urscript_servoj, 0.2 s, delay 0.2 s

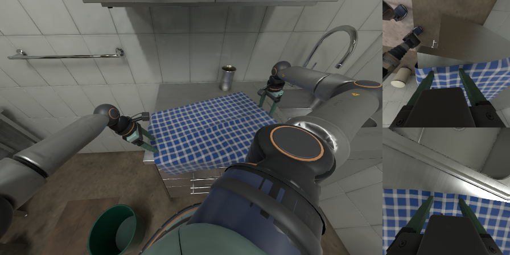R joints 84 110 -96 71 -94 77 -101, 152 -745 935, -8 -15 -98, -89 45 0, 65. L joints 86 -14 -100 49 115 -67 121, 430 -188 926, -19 -38 -91, 90 -44 -1, 63. Torso joints 377. Head -48 48. Camera 93 -59 1396, 45 -50 -74, -74 -67 0
servoj([1.4676, 1.9219, -1.6837, 1.2421, -1.6441, 1.3504, -1.7634]) # right
rq_move(48) # right
servoj([1.4964, -0.2491, -1.7486, 0.8532, 2.0006, -1.1608, 2.1100]) # left
rq_move(54) # left
set_torso([0.377])
set_head([-0.8393, 0.8388])

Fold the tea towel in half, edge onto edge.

servoj([1.4655, 1.9182, -1.7019, 1.2388, -1.6370, 1.3319, -1.7615]) # right
servoj([1.4960, -0.2497, -1.7487, 0.8520, 2.0008, -1.1613, 2.1095]) # left
